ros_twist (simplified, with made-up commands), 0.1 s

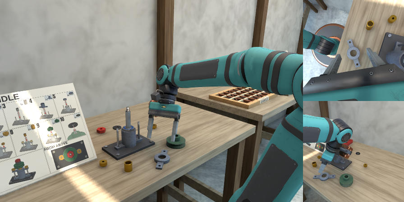R 336 64 91, -27 36 -89, 79 61 1, 78. Base. Camera -325 541 489, 80 -52 -31, -55 -84 0

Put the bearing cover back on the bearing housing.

twist: {linear: {x: -0.006, y: -0.008, z: -0.079}, angular: {x: -0.08, y: 0.07, z: 0.15}}
gripper: {position: 0.078}
cmd_vel: {linear: {x: 0.000, y: 0.000}, angular: {z: 0.00}}
